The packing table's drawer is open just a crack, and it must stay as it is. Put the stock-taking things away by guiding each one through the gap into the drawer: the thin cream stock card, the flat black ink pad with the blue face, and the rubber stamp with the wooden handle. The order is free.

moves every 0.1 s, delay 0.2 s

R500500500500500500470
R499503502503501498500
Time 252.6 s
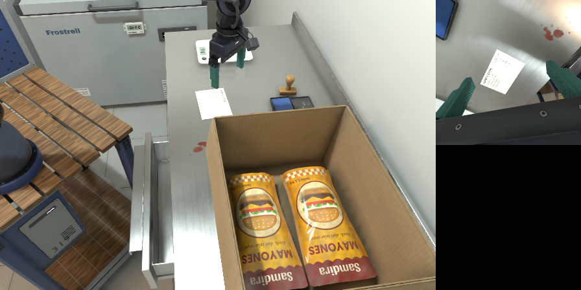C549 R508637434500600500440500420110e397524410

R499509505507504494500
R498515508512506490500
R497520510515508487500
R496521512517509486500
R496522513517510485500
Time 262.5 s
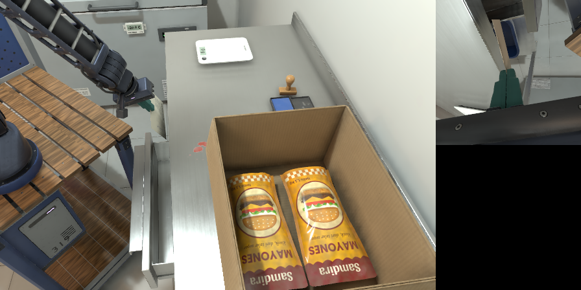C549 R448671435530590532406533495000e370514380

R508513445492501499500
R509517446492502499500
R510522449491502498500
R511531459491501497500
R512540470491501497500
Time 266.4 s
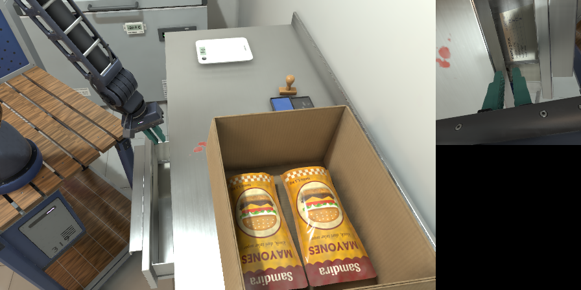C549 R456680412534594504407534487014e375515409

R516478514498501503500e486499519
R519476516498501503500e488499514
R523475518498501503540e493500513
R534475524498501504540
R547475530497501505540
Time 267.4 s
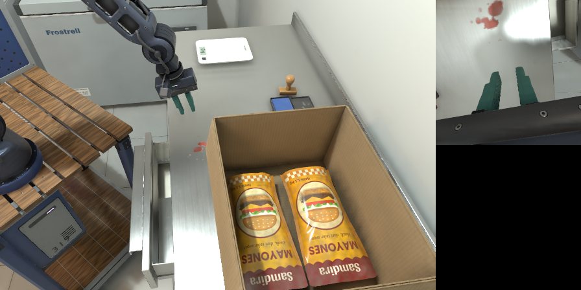C549 R480663429524597498404523488035e375518425

R566490535497501505500
R566491534497501505500
R566492534497501505500
R566492534497501505500
R566493535497501505500
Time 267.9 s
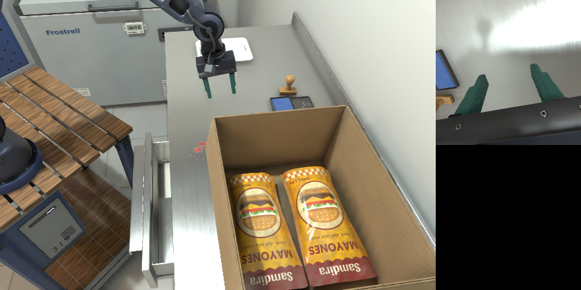C549 R506659443516598493402515489066e392529440

R566494535497501504500
R565495535497501504500
R566496533497502504500e551554523
R566497534497502505500
R566500534497502505500
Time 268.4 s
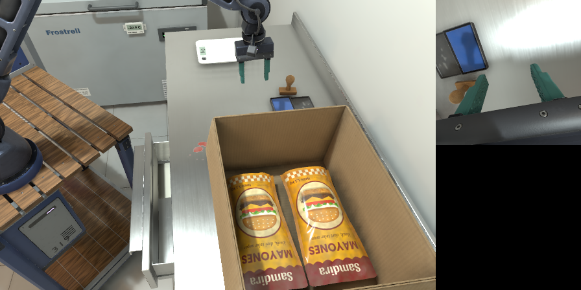C549 R535656459508599488401507490066e416550453

R564502533497501504500
R556504529497501503500
R544505523498500503500
R527504514
hold
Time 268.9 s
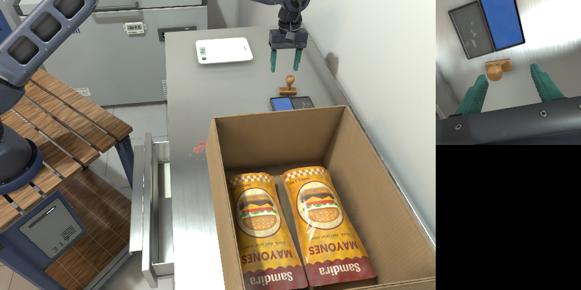C549 R558656470502599483400501492066e434572457

hold
hold
hold
R501513498500504500500
R502525495500508500500
R502535494500508500500
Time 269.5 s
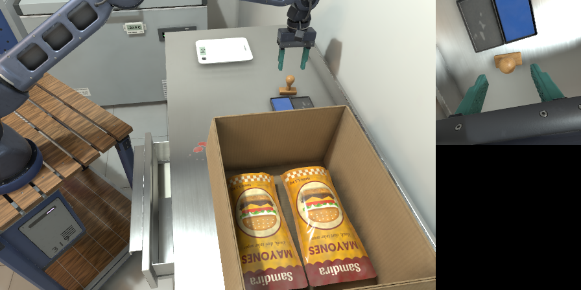C549 R563657473501599483400500492066e441582456

R501533494
R500522496
R500512498500501500500
R500504499
hold
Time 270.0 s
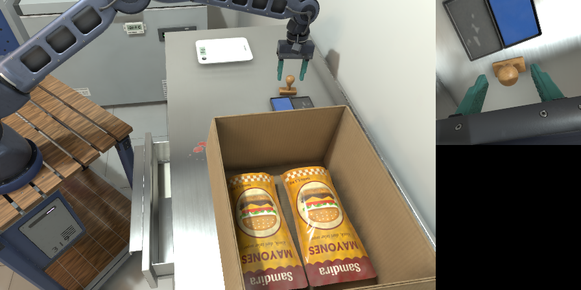C549 R563668471500599483400500500066e443586457

hold
R500500500500500500460
R500500500500500500460
R500500500500500500460
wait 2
R500499500500500500460
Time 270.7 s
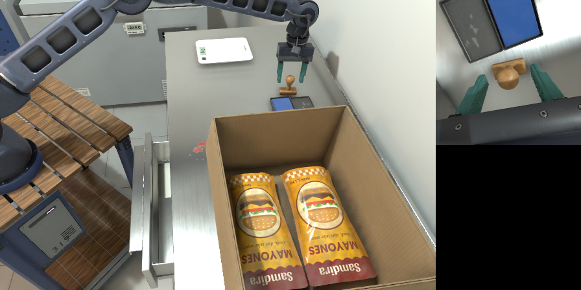C549 R563669471500599483400500500060e443586457

R500499500500500500469
hold
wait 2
R487489503501495500500
R473478506502490500500
R456466505502484500500
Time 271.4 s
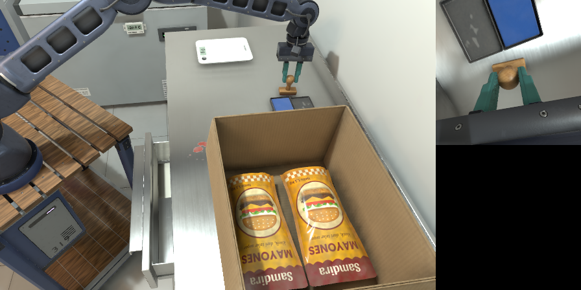C549 R563669471500599483400500499029e443585457

R447463501502480500500
R441467490502478500500
R438473482502476500500e444429485
R437481473502476500500e445434479
R437487468501476500500
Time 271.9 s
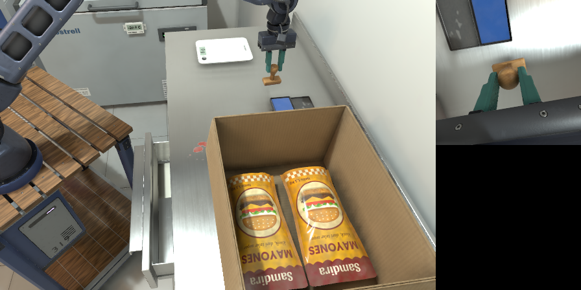C549 R545657471504599486403500477029e428565457

R438492463501477500500
R439495461501477500500
R440498459501477499500
R441499459501477499500
R442501458500477499500
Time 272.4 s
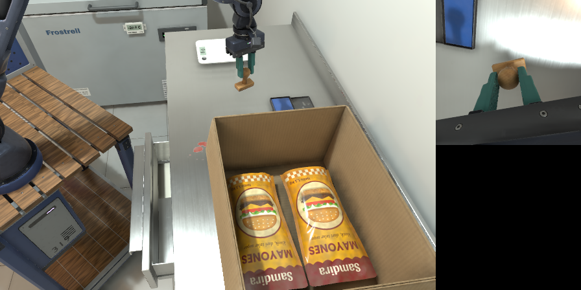C549 R521653457509599490416502446029e407540446

R442502458500477499500
R443503457500478499500
R443503457501478499500
R443504457501478499500
R443505455501478499500
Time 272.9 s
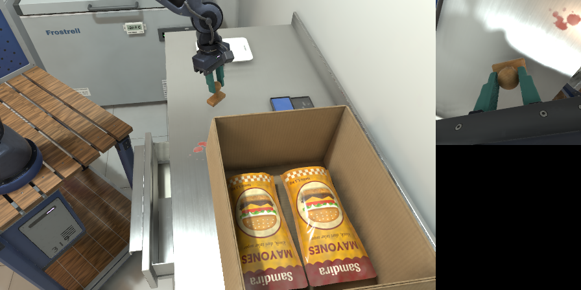C549 R498653440513599494437504422029e390524429

R443506456500477499500
R444508455500477499500
R446510455500477499500
R448514454500477498500
R451520453500478498500
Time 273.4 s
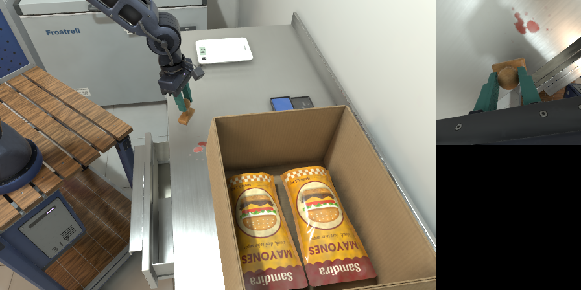C549 R475656422516599500465506407029e374515412

R456526454500478498500
R467529459499481498500
R477529467499485499500
R488521479499490499500
hold
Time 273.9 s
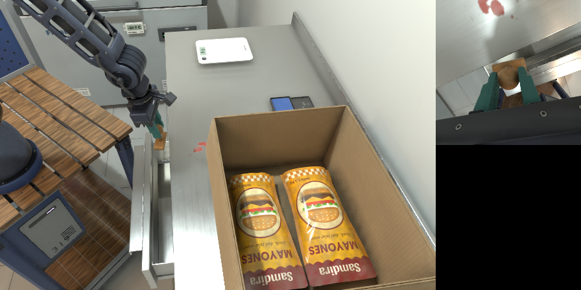C549 R457665404518598505494506400029e365512402

hold
hold
hold
R501513491499498499500e514504503
R503527483498496498500
R505541475498494497500
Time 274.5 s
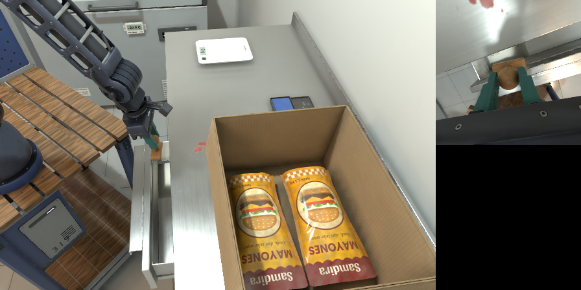C549 R455669400519598506501506400029e368513400

R505547473498494497500
R506549473498494497500
R506551474498495498500
R505551476498496499500
R503552477498496500500
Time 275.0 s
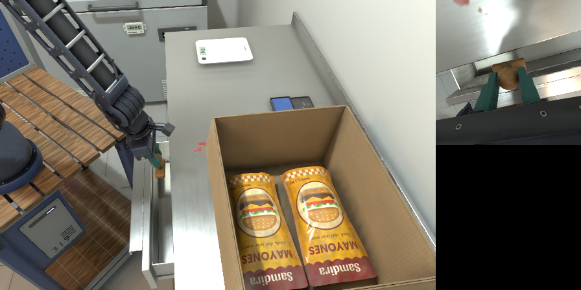C549 R457684392521598505508503400029e383517397

R501550480498497502500
R499547482498498503500
R499541486499499504500
R498534488499499503500
R499523492
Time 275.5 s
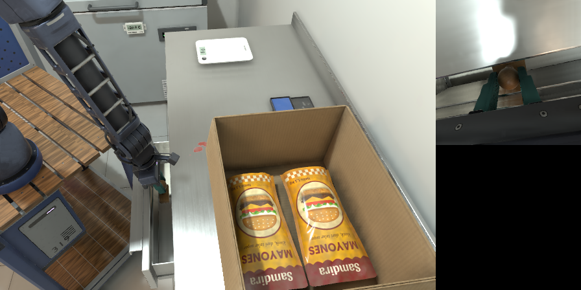C549 R458704383520598503513501401029e405528383

hold
R500504499500500501500
hold
hold
hold
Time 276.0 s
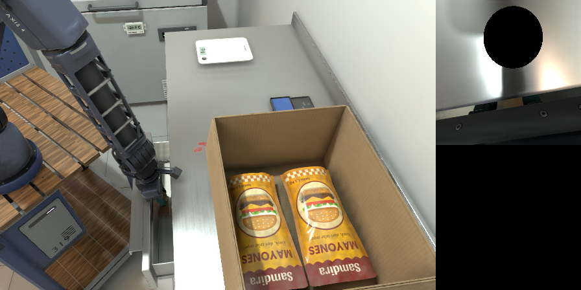C549 R458714379518598502514500401029e414535377

R500499500500500500518
hold
hold
R499500500
hold
hold
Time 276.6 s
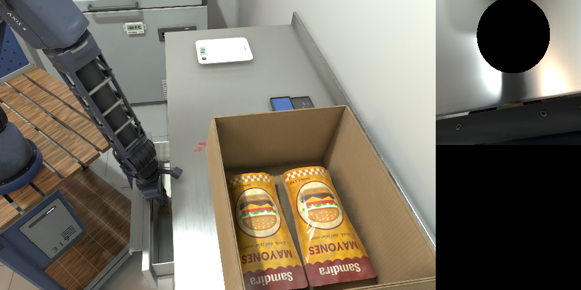C549 R458713379517599503514500401047e414535378

R500500500
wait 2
R499483500
R498466501
R498450505502502500500
R499445510504505500500
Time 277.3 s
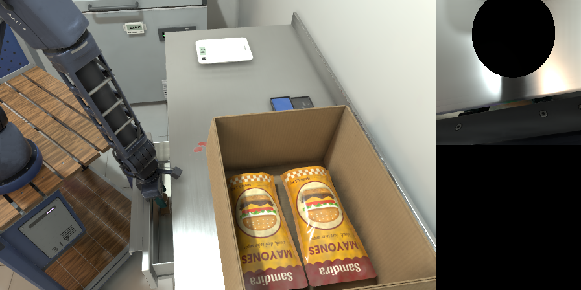C549 R458713379517599503514500401047e414535378

R501444515506508501500e447470533
R504444520507510501500
R508442524507512502500
R513440528507514502540
R520439532506517502540
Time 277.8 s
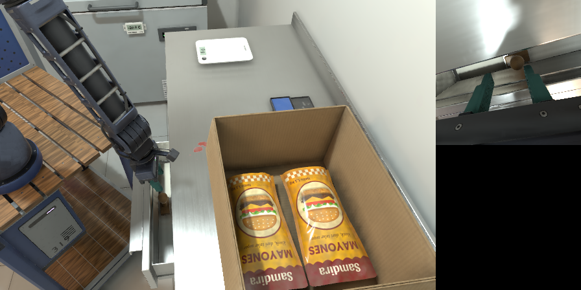C549 R458690384517598507505507400047e390520393

R527441536504519502540
R534447539501520503540
R540453541499521503540
R547461543496523502532
R551468544494524501500
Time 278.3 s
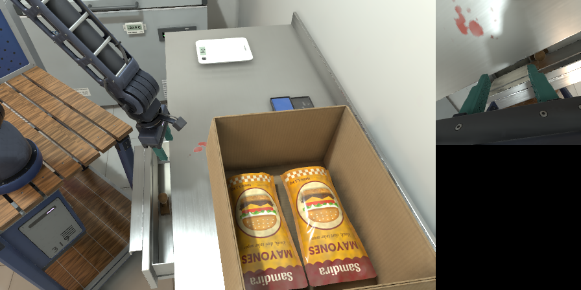C549 R466668396516598510483513402068e376515401

R556476545492524501500
R558482544492524500500
R560489544491524499500e535521553
R560494543490524498500
R561499543489524497500
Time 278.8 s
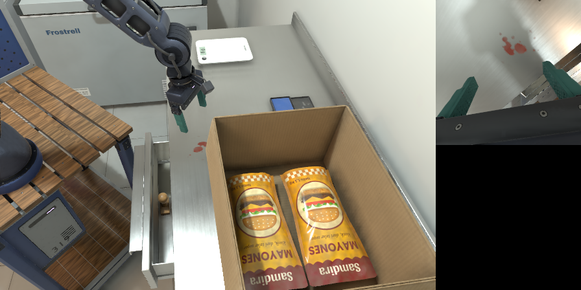C549 R489655415515599495450503413100e384519418

R561501542489524496500
R561505542489523496500
R561507542489523495500
R561510542489523494500
R561511541489523494500
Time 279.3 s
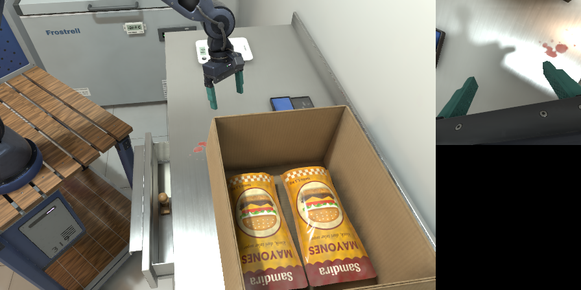C549 R510654431514597478427495432100e397530438

R561513541489522493500
R560515540488522493500
R559516540488522492500e543579550
R557517540489522491500
R550515535490519492500
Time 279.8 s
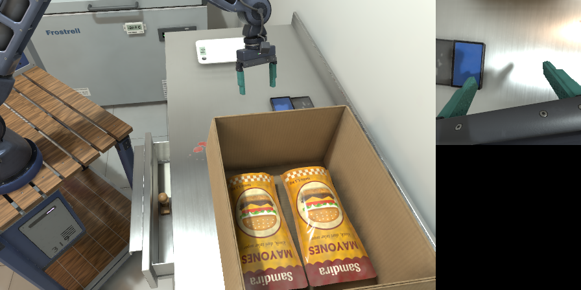C549 R535659447511591460409493460100e414554461

R540513528492516493500
R526509518494510495500
R513505509497505497500
hold
hold
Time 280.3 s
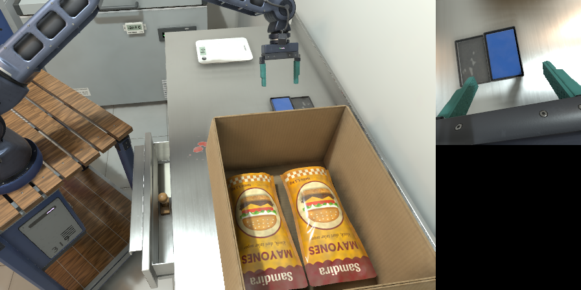C549 R554665461507583445401499486100e431585474

hold
hold
R501508496496500500500
R502517491491500499500
R503527486486500498500
R503531484485500498500
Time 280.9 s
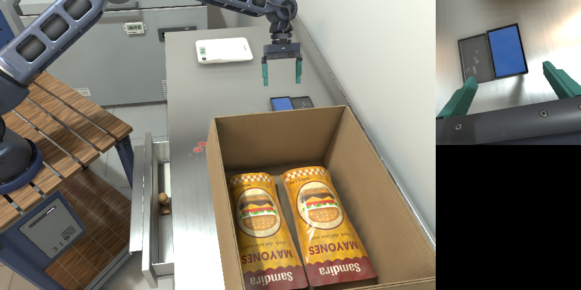C549 R555665461508583444401500487100e431585474

R502532487487500498500
R502529491
R501520496
hold
hold
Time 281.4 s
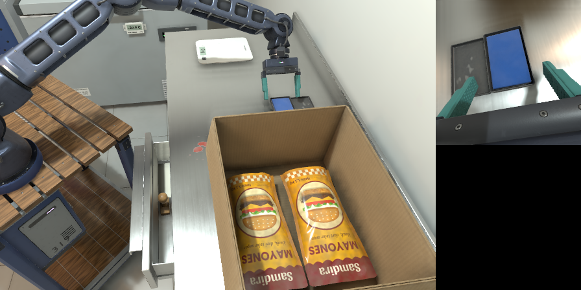C549 R556677456509572431401500487100e432597480

hold
R500500500500500500460
R500500500500500501460
R500500500500500501460
hold
R500501500500500500460
